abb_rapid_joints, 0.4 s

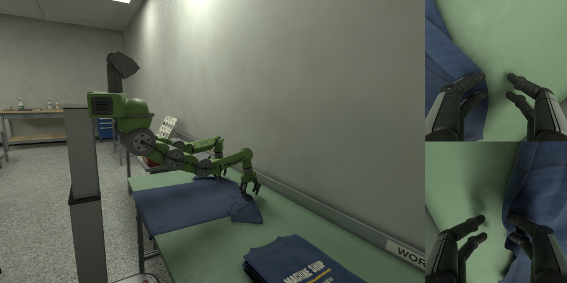R joints -8 56 -1 44 147 101 -14, 744 -112 845, 24 0 -97, -96 17 -24, 37, tips 18 -26 146, 18 27 146, -18 32 146, -18 -25 146. L joints 2 53 9 36 145 109 -9, 721 218 847, 12 0 -99, 87 48 11, 36, tips 19 26 146, 18 -26 147, -18 -26 146, -18 26 146. Torso joints 659. Base. Camera -68 -1086 1435, 47 85 -22, 88 -48 3
T_ROB_R: MoveAbsJ [-8.1,55.8,-1.0,43.6,146.7,101.4,-13.8], vmax, fine, tool0;
T_ROB_R: g_MoveTo 36.9;
T_ROB_R: Set_thumb [18.5,-26.2,146.4];
T_ROB_R: Set_index [18.4,26.7,146.4];
T_ROB_R: Set_middle [-18.4,32.2,145.5];
T_ROB_R: Set_ring [-18.4,-24.9,146.3];
T_ROB_L: MoveAbsJ [1.8,52.8,9.0,35.6,144.7,109.5,-8.5], vmax, fine, tool0;
T_ROB_L: g_MoveTo 36.4;
T_ROB_L: Set_thumb [18.8,26.0,146.5];
T_ROB_L: Set_index [18.4,-26.4,146.8];
T_ROB_L: Set_middle [-18.4,-25.6,146.1];
T_ROB_L: Set_ring [-18.4,26.4,146.0];
Set_torso [658.7];
Set_base [0.0,0.0,0.0];

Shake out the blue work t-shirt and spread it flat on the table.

T_ROB_R: MoveAbsJ [-8.0,56.0,-1.7,43.5,148.3,96.7,-11.8], vmax, fine, tool0;
T_ROB_R: g_MoveTo 34.6;
T_ROB_R: Set_thumb [18.5,-25.6,146.3];
T_ROB_R: Set_index [18.4,24.7,146.4];
T_ROB_R: Set_middle [-18.4,30.7,147.0];
T_ROB_R: Set_ring [-18.4,-25.4,146.4];
T_ROB_L: MoveAbsJ [2.3,54.5,7.2,34.8,146.9,105.8,-7.3], vmax, fine, tool0;
T_ROB_L: g_MoveTo 35.0;
T_ROB_L: Set_thumb [18.8,25.4,146.4];
T_ROB_L: Set_index [18.4,-25.3,146.7];
T_ROB_L: Set_middle [-18.4,-25.5,145.9];
T_ROB_L: Set_ring [-18.4,25.5,147.0];
Set_base [-0.2,0.1,0.0];
